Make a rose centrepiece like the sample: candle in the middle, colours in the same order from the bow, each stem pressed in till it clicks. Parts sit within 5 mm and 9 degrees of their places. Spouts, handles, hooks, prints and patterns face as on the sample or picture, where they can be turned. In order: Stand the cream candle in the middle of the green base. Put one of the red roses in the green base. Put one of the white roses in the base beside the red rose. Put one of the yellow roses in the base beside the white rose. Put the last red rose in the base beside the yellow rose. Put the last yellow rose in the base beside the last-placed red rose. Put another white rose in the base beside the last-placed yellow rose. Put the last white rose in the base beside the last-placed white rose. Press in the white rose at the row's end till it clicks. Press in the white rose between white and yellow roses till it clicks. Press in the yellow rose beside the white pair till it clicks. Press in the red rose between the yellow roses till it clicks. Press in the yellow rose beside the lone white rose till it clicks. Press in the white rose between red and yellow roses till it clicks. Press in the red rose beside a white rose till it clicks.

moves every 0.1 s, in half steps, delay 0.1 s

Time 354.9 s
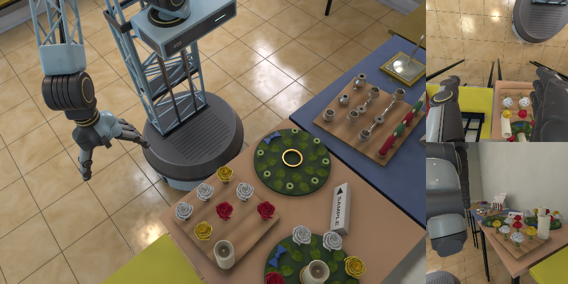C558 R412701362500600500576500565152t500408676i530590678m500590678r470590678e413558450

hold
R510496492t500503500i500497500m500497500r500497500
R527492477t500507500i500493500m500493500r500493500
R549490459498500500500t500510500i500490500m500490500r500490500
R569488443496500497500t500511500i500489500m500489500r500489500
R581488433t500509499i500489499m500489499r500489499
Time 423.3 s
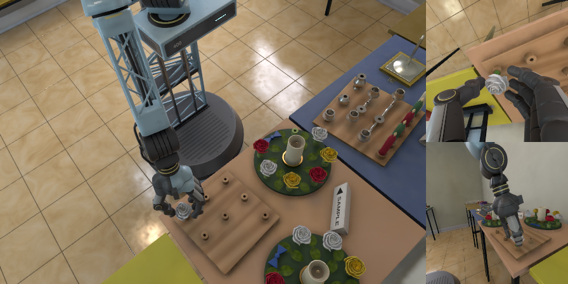C558 R457740335507596474597500525048t500464676i530530677m500535678r470529677e433578416

hold
Rm500492499
Ri500499500r500499500
R500496500m500491498r500499500
R500478502
R503458505
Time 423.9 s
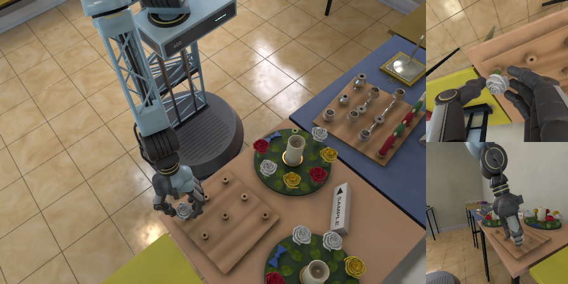C558 R457740335507596474597500525046t500466676i530529677m500535679r470528677e433578416

R523448519
R544450534500498500500
R567456551
R579460561500496500500
R584466567500496500500
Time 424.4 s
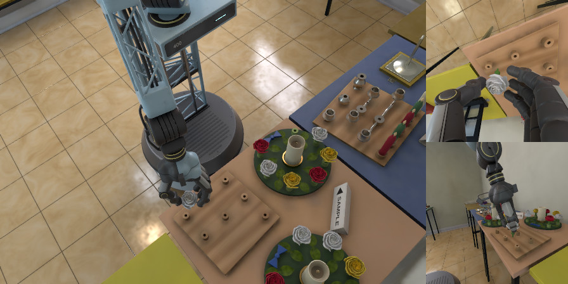C558 R465728342507596473596500526045t500466676i530528677m500534678r470528677e437569425

R584470566500494500500
R584472566
R586474567500494500500
R588478569502494500500
R588480569502494498500
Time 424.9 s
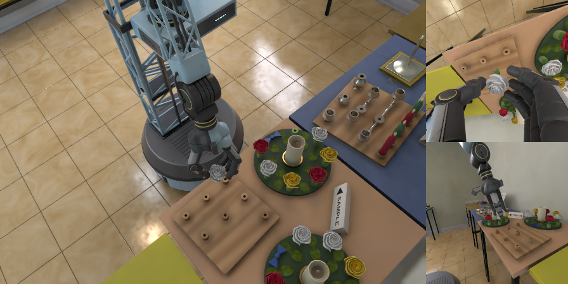C558 R487721359508596473595501530045t500466676i530528677m500534678r470528677e452560438

R588482567
R588484569500496500500
R590488570500494500500
R588490569502494500500
R586492567502494500500
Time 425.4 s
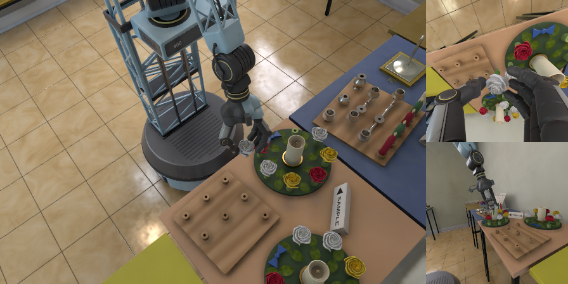C558 R507717375509596474594500534045t500466676i530528677m500534678r470528677e465555450

R588496569500494500500
R589502572500494498500
R589508572
R586516567502496500500
R586524567500494500500
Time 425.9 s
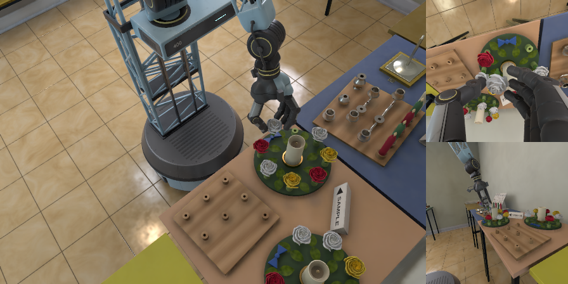C558 R532716395511596474592500539045t500466676i530528677m500534678r470528677e478554459

R579538561500494500500
R568548555
R549558539
R532560525500498498500
R514550511
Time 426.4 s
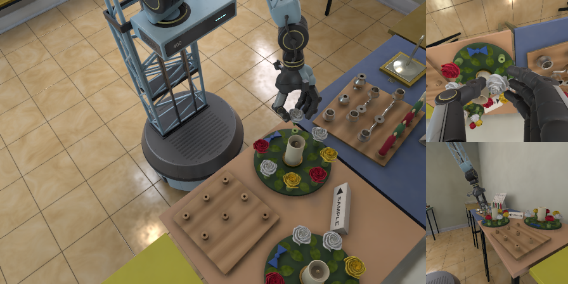C558 R551726410511596475591501542045t500466676i530528677m500534678r470528677e497560463

R503534505
R500518502
hold
hold
hold
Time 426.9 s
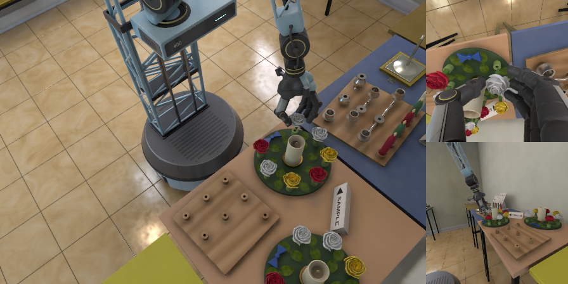C558 R553734411512596475591500542047t500465676i530528677m500535678r470528677e505565463

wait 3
R496502499
R494508499
R494516499
R498524500
R500524500
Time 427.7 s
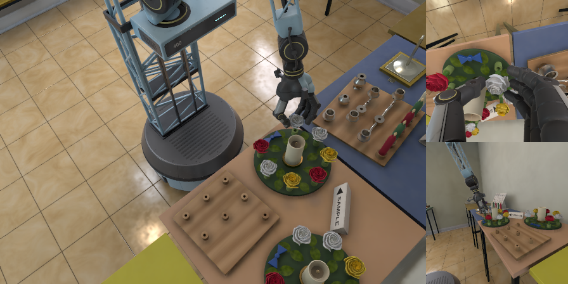C558 R552737411512596475591500542047t500465676i530528677m500536678r470528677e506566463

R500518500
R500510500
hold
R500500500
hold
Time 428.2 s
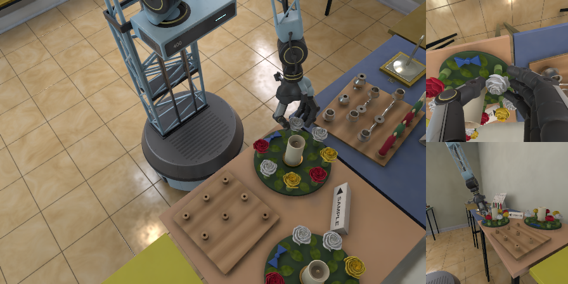C558 R552740411512596475591500542048t500465676i530528677m500536678r470528677e510568462

Rt500505499i500499500m500493499
Rt500502500i500499500m500498500
R498502500t500499500i500501500m500501500
Rr500501500
Rt500499500i500502500r500502500
Rt500498500i500502500m500500499
Rt500496500i500504500m500502500r500504500
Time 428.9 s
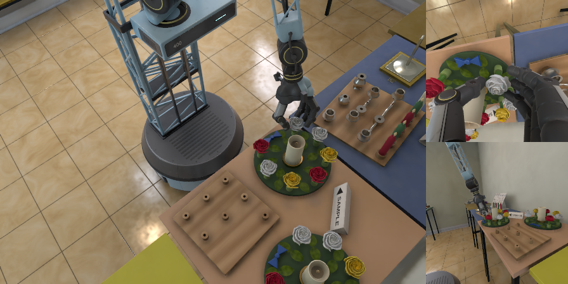C558 R552740411512596475591500542051t500464676i530529677m500538679r470528677e510568463

R500498500t500493500i500509501m500506500r500509501
Ri500509501m500506500r500510501
R500496500t500496500i500507501
R500492500i500504500m500501500
R500484500m500498500
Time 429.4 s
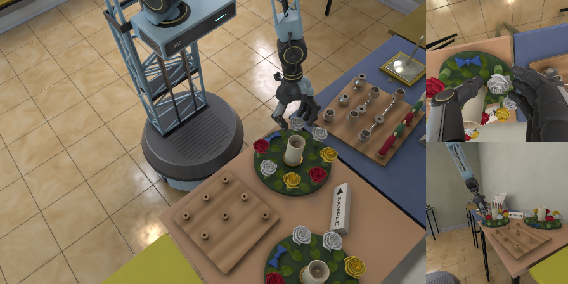C558 R552740411512596475591500542062t500459676i530537678m500544678r470537678e510568463

R500474500m500497500
R500464500m500496500
R500458500
R500462500
R500472500
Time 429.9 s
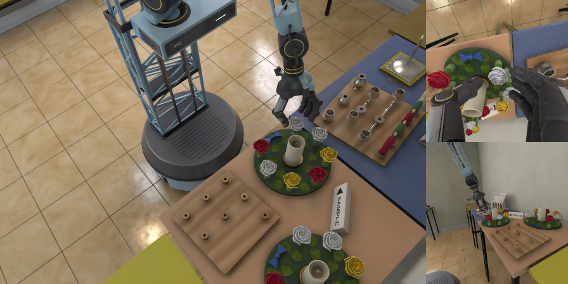C558 R552733411512596475591500542060t500458676i530540678m500541678r470539678e503564463

R500486500
Rr500501500
hold
hold
R500496500t500504500i500497500m500496500r500496500
R502492500502500502500t500507500i500493500m500492500r500492500
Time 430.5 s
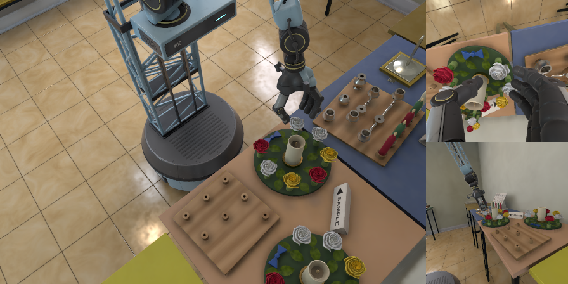C558 R552729411512596475591500542059t500458676i530540678m500541678r470540678e499561463

R504490501505498503500t500511500i500490500m500489500r500489500
R506490499509496506500t500512500i500488500m500488500r500488500
R506492499511496506500t500513500i500488500m500488500r500488500
R510496502513496505500t500512500i500488500m500488500r500488500
R512498502513496505500t500504499i500498500m500497499r500497499
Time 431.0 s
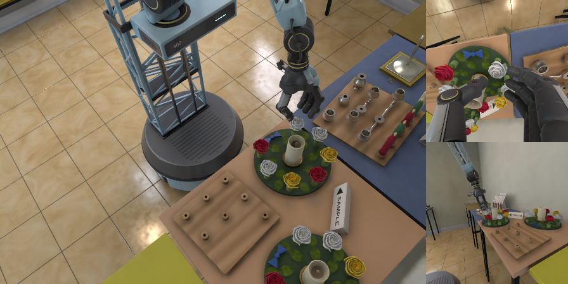C558 R553727411509598480590501544034t500470676i530527678m500527679r470527678e495561458

R510500500511496504500t500511496i500495498m500493498r500494498
R510502500511496504500t500502500i500498500m500497500r500498500
R510504502511498506500t500503500i500498500m500498500r500498500
R510506500511496506500t500509497i500495499m500495499r500495499
R510508502511496504500t500500501i500499500m500499500r500499500
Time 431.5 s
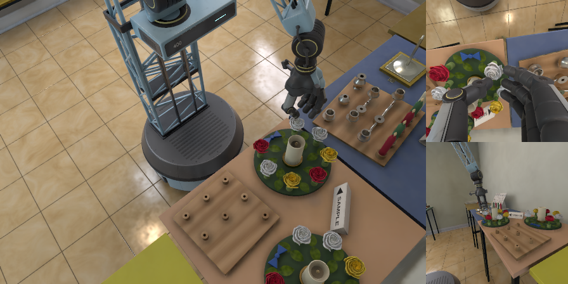C558 R555727412505599491588500547017t500479675i530520678m500519678r470519678e491564449

R508510502511496504500t500502500i500499500m500498500r500498500
R506508499509498504500t500507498i500496499m500495499r500496499
R504510501507498504500t500497502i500500501m500501501r500501501
R502508500
R500506500t500494502r500503501
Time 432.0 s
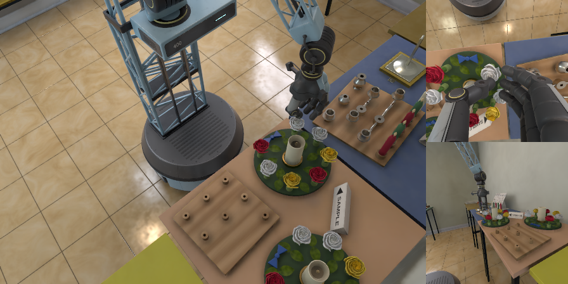C558 R557729413501600499587500549006t500485674i530517677m500515677r470515677e492569442

R500506500m500502500
R498516500
R496526499
R494530499
R495530497
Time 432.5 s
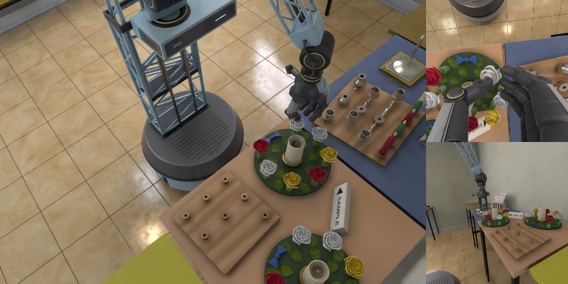C558 R557732412500600500587500550015t500480675i530518678m500518678r470518678e493570440

R496530499502500500500t500497502
R500528500t500495504
Rt500493505
Rt500491506
R502524502t500490506
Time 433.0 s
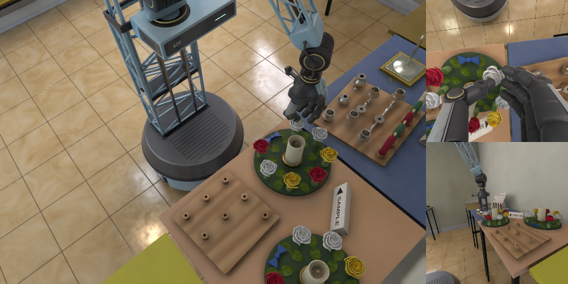C558 R556733412499600499587502549011t500485672i530518678m500518678r470518678e494571440

R505506503t500489506
R512490502t500488506
R540482492t500489505
R570482476t500494503
R583490456t500503499
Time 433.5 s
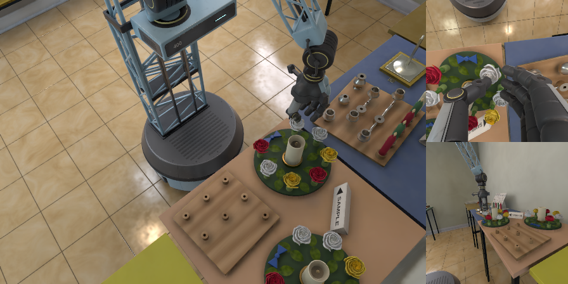C558 R560731412499600500587501550021t500475678i530518678m500518678r470518678e494571440

R573500444t500506497
R545504452
R522510472
R506518491
R498522498
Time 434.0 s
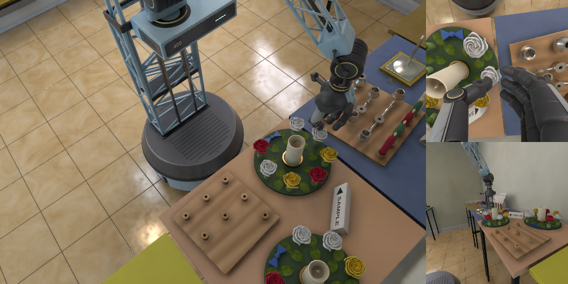C558 R574730401499600501587500549017t500478676i530518678m500518678r470518678e500579434

R495526497
R493530496
R496532499
hold
Rt500495504
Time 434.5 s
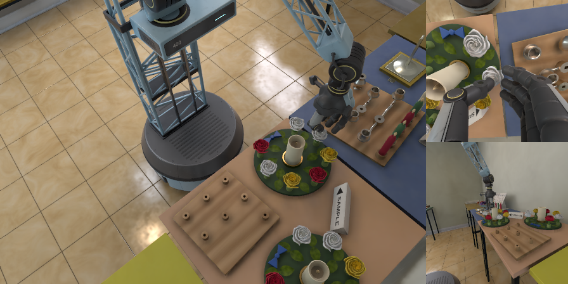C558 R573733400499600499587501549012t500483673i530518678m500518678r470518678e502580434

Rt500494505
R502524500t500493505
R504510503t500492505
R509494498t500491505
R521488468
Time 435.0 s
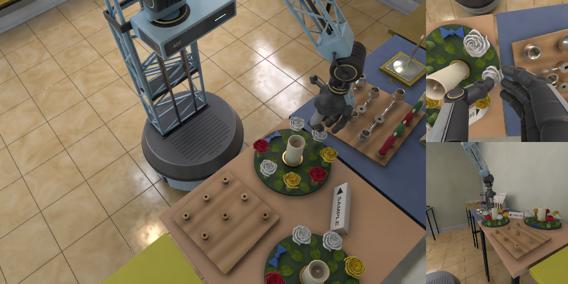C558 R574732400499600499587502549013t500483674i530518678m500518678r470518678e502580434

R532486433
R525492411t500502499
R510498412t500504498
R497504436
R497510467
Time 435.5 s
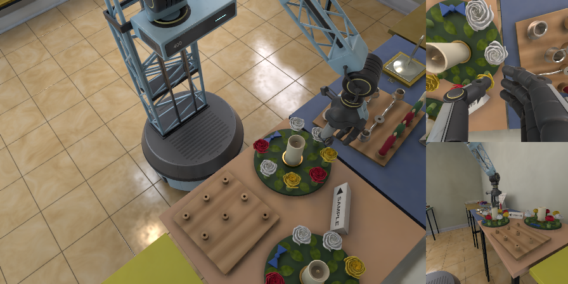C558 R579730385499600500587500549019t500477677i530518678m500518678r470518678e501587427

R498518489
R497522495
R495526497
R495532497
R496532497
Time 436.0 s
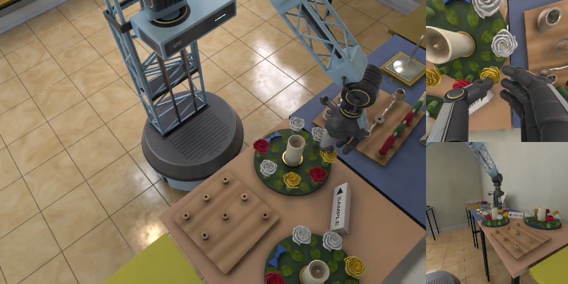C558 R578732380500600500587500549015t500480675i530518678m500518678r470518678e502589424

Rt500496502
R500530500502498498500t500494503
Rt500493504
R502524500t500492505
R505508503t500491506
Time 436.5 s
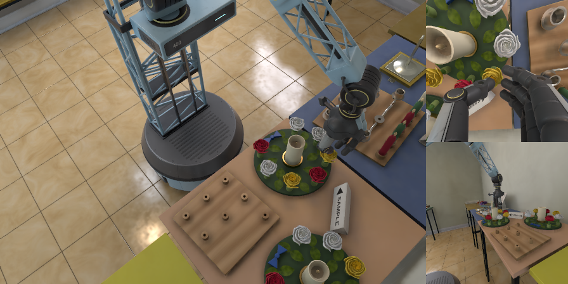C558 R577733380499600499587502550011t500484673i530518678m500518678r470518678e502589424

R505492497t500490506
R493486466t500491505
R475484432t500493503
R455490421t500501499
R445498431t500504497
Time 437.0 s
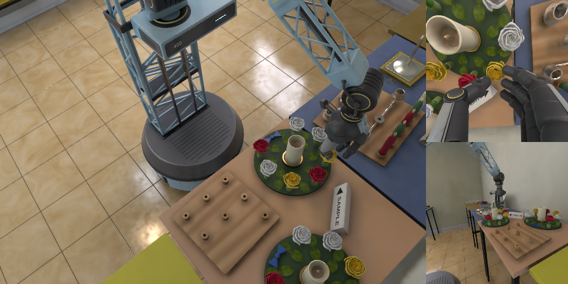C558 R577731375499600500587501550020t500475678i530518678m500519678r470518678e499590422

R456504456t500505497
R474510478
R489518494
R494522499
R494526499
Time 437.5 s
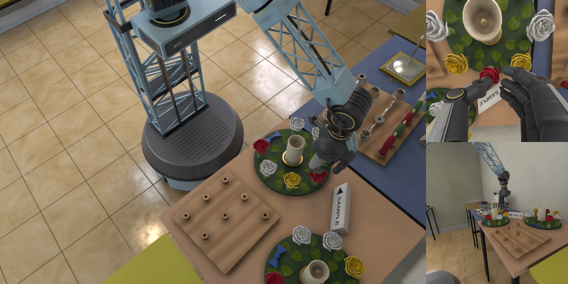C558 R567732363500600500587500550017t500478676i530518678m500519678r470518678e493592417

R494534499
R496534499
Rt500496503
R502530502t500494504
Rt500492505
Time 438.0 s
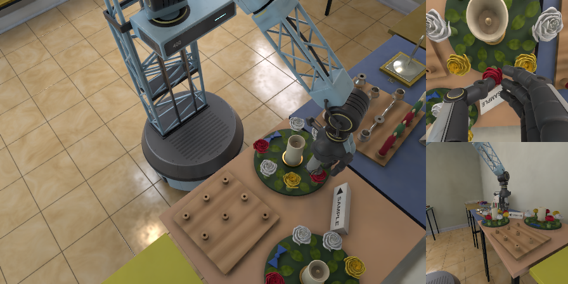C558 R565733362499600499587501550011t500484672i530518678m500519678r470518678e494592417

R504526503t500491506
R505510503t500490506
R502492502t500490506
R471486484t500490505
R433486468
